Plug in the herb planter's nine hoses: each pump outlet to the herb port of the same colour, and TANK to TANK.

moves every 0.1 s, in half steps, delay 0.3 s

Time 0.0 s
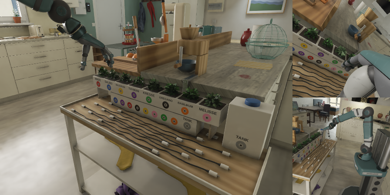C523 R447547447499600501585500553096t515488623i521606624m504606625e355460385

hold
R500496500
R500484500e500484500
R500468500e500466500
R500454500e500456500
R500446500e498456499
R500450500e498456499
R500454500e500456500
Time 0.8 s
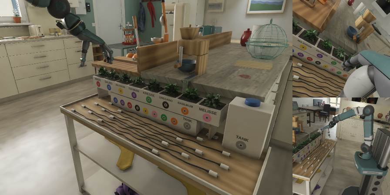C523 R446541447499600501585500553096t515488623i521606624m504606625e355454385

R500456500e500456500
R500458500e500456500
R500458500e500456500
R500458500e500456500
R500458500e500456500
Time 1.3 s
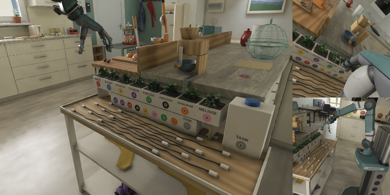C523 R446529448499600501585500553096t515488623i521606624m504606625e355445385

R500468500e505458503
R500482500e505472503
hold
hold
hold
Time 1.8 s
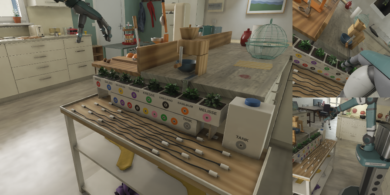C523 R446519448500600501585500553096t515488623i521606624m504606625e356432385

hold
hold
B500500498
B500500493
B500500486
B500500479
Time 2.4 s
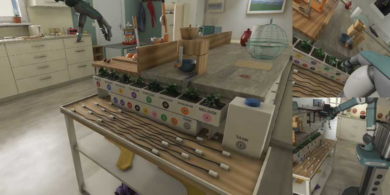C523 R446519447499600501585500552096t515488623i521606624m504606625e355432385

R502500500 B500500472
B500500465
B500500458
R500500498 B500500453
B500500447
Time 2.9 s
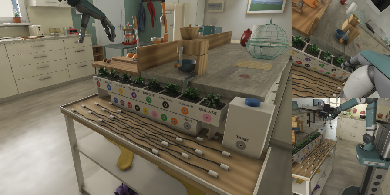C523 R452519440500600501589500546096t515488623i521606624m504606625e357432384

B500500441
R502500500 B500500436
B500500432
B500500428
R500498498 B500500423
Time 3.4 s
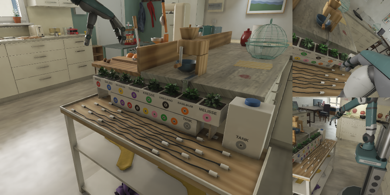C523 R464519416500600501596500529096t515488623i521606624m504606625e360432380

B500500420
B500500417
B500500415
B500500413
B500500413
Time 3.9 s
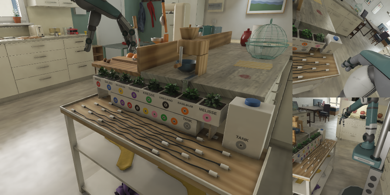C523 R474519379500600501600500502096t515488623i521606624m504606625e364432373

B500500412
B500500412
R500500498 B500500413
B500500414
B500500416
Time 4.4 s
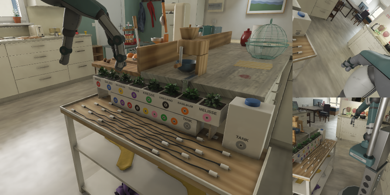C523 R472519335500600501595500470096t515488623i521606624m504606625e365432364

B500500418
R500500500 B500500421
B500500425
B500500429
B500500434
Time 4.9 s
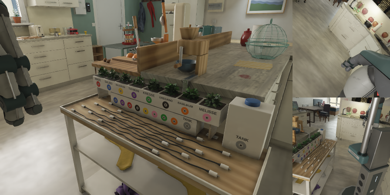C523 R455519291500600501580500440096t515488623i521606624m504606625e364432353

B500500439
B500500444
R500500500 B500500449
B500500455
B500500462
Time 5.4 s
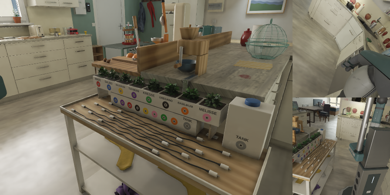C523 R436519267500600501565500424096t515488623i521606624m504606625e361432348

R500500502 B500500468
B500500475
B500500482
B500500489
B500500496
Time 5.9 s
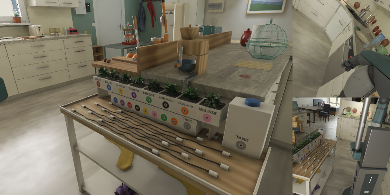C523 R422519254501600501554500416096t515488623i521606624m504606625e359432344

B503500505
B509500517
R502500500 B515500528
R506500500 B521501539
B526501548
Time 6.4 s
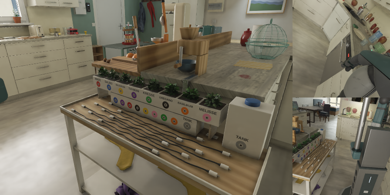C523 R420519252501600500552500415096t515488623i521606624m504606625e358432343

B530502556
B534502563
B538502570
R502500501 B541503574
B543503580
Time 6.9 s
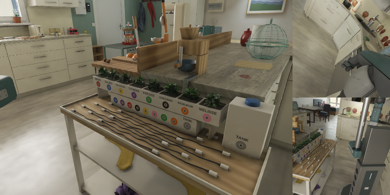C523 R454519265501600501567500426096t515488623i521606624m504606625e376432343

R500500502 B545503582
B545504582
B544504582
B543503578
B541503573
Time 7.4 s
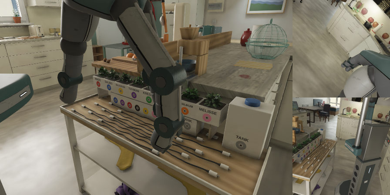C523 R499519297500600501586500449096t515488623i521606624m504606625e402432349

B539503571
B535503565
B531502556
B526502546
R498500499 B522501538
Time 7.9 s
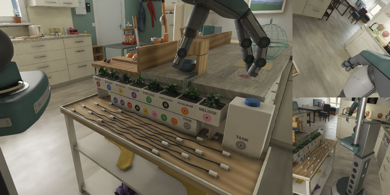C523 R529519333500600501596500471096t515488623i521606624m504606625e420432358

B516501528
B510501518
R500498498
R499498496
hold
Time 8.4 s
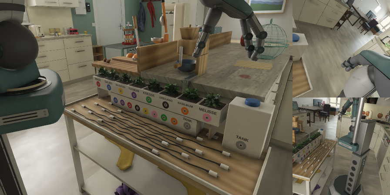C523 R542519357500600501599500486096t515488623i521606624m504606625e432432368

hold
hold
Rm500499500 B500500500
Ri498500500m500485500
Ri496500500m500453485
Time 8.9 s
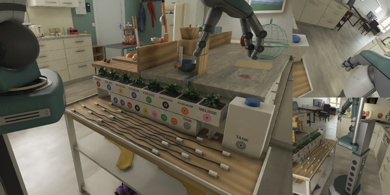C523 R542519358500600501599500486096t515488623i521606624m504606625e433432368

Ri495500500m501444465
Rm502457453
Ri498500500m502481463
hold
hold
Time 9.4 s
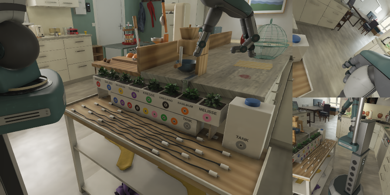C523 R542519358500600501599500486077t515488623i517605624m505554602e433432368

hold
R500520508499496502500t500511501i499489501m500500499
R501544520497490505500
R502572532493482506500t500513500i500487500
R498590542492478508500t500510496i500488490
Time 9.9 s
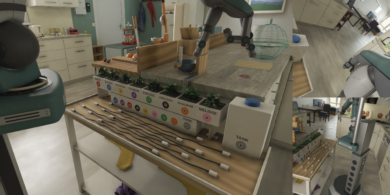C523 R542520358500600501599501487068t515490624i515603625m506544575e433432368

R493598547492476508500t500512490i500487485
R490598550492476508500t501513483i501488484
R486598551491474506500i501490490
R484596551491472506500t501511491i502490496
R481596554491472506500t501511497
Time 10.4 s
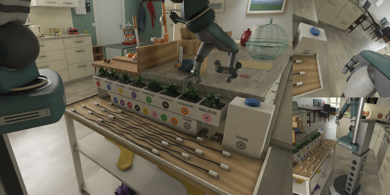C523 R541543368493599493600508506035t516511615i515579611m506544574e446435369

R479596555491472504500t501511499i501495500
R479594555490470502500t500502499i500496500
R479592557490468500500t500499500
R481592563489466499500
R481592565489464497500t500502500
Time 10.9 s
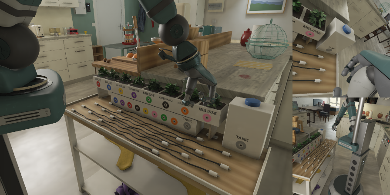C523 R536568381491598482594514530016t517525606i517569607m506544574e461443374

R486590567490462494500t499500500
R491586570489462490500t500505499i501495499m500500499
R496584575490462486500t500503500i500499500m500500501
R499582579492460484500t501506498i501495498m500500499
R500578581491460482500t500501501i499502501m500500501
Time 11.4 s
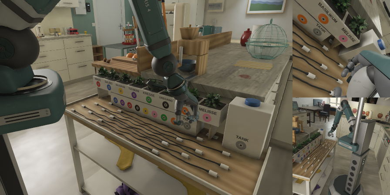C523 R533590395501596472582516555016t517524606i517567607m506544574e473453382

R500572581493462481500
R497558569494468483500t500498501
R496542550497476486500i500501500
R497522528498488492500
R499508511
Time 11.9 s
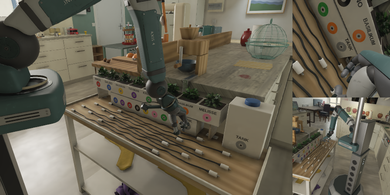C523 R534610414525591468560511579011t517528607i517566608m506543574e485471396

R499500504
hold
hold
hold
R502520516503500497500
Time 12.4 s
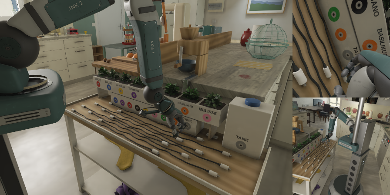C523 R534614419532590469554509584012t517527606i517566608m506544575e486477401

R503542530505498497500
R503550530505498497500
R503544522
R499536513503500497500
R500528506
R499518502
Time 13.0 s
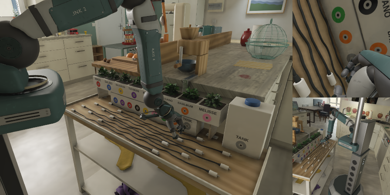C523 R535622424534590472553506584012t517527606i517566608m506544575e489486405

hold
hold
Ri500501501
hold
R498506499
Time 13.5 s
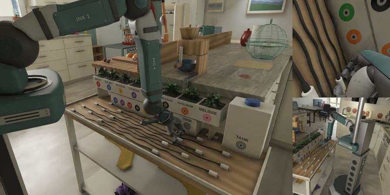C523 R535627426535590474553504584012t517527606i517566607m506544575e490490406

R500508498
Ri500502502
R498508499
hold
Ri499503502
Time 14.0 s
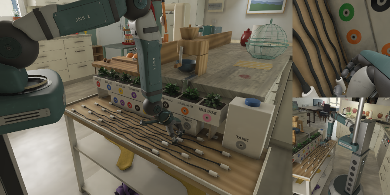C523 R535627426536590474554503584012t517527606i518566607m506543575e490490406

Rt500501500i499501502
Rt500505500i500496501
hold
Ri500496501
Rt500503500i500495500
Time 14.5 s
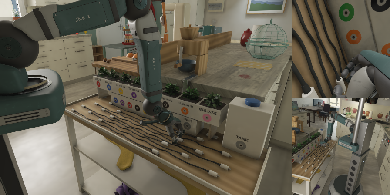C523 R535627426536590474554503584012t517527606i518565607m506543575e490490407

hold
Rt500497500i500499500
Rt501507496i502490496m500500498
Rt502519489i504480488m500500497
R500506494t504528481i506473479m500500497
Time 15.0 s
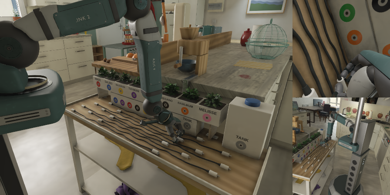C523 R535627426536590474553503585004t517533607i518562608m506543575e490491407

R499504494t504527481i506474480m500500497
R497490497496498501500i506474480m500500497
R498466499496496501500i506474481m500500497
R497450505488486501500t504525482m500500497
R493450514477470500500i506473480m500500497
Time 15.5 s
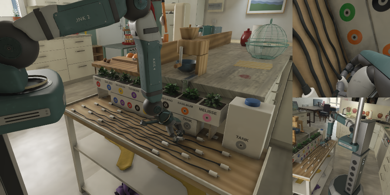C523 R535627426535590474553504585000t517536604i519559606m506544571e490491407

R491460521469458500500
R489468523465452501500m500500497
R487476524465452501500
R487486524467450500500
R486492526469450500500i506473479m500501498
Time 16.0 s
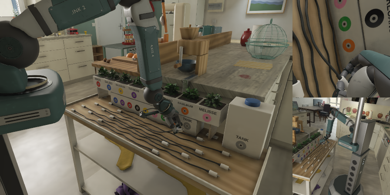C523 R534617428541585468536517592000t517537605i518560607m506544567e485480407

R486496526469450501500
R486500526469448501500
R487506524471448501500
R487512524473448500500
R487518524474448502500
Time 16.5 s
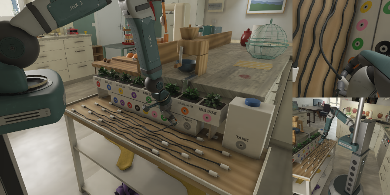C523 R531613434556575466494545589000t517537605i519560607m506544563e480476411

R486524526474446502500
R487528524476446502500
R490524517482460502500
R496510509492482502500
R499502502498496500500
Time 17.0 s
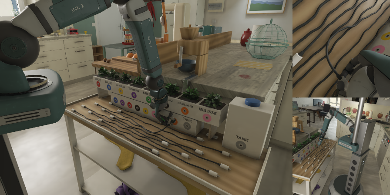C523 R528617442570569481452565559000t517537605i519560607m506545563e479481417

hold
hold
R509504502495500505500
R518506506490500511500
R519506512492500510500
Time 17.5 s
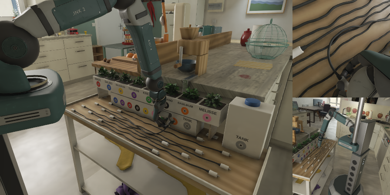C523 R527619444572569487444568548000t517537605i519560607m506545563e479482418

R514502515
R512500516
R514498513
R511498512
hold
